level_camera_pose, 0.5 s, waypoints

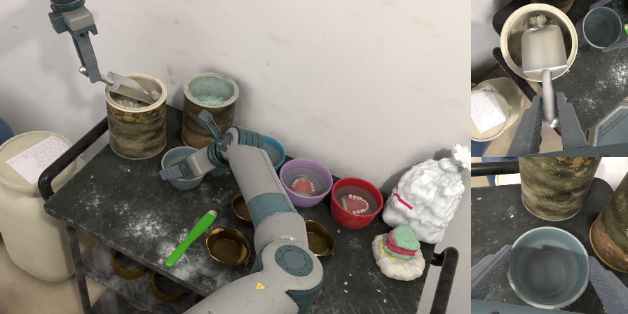R -31 900 872, -46 74 49, 74 0 68, 110. L -251 716 955, 19 98 -4, 53 -13 -84, 21. Camera 961, 7 70 71, 99 -10 0
R492725468454574549574500568110 L437679489519598496553487416021

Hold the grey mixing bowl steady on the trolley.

R492725468454574549574500568104 L426671483536593505551484415000
